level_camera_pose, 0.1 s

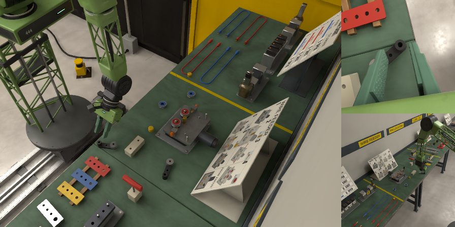R -278 977 685, -33 83 -45, -80 0 60, 34. Base. Camera 1040, 1 77 63, 100 -1 0
R430744421467583455420500560034 B500500500

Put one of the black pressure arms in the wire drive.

R429746421466583456421500562034
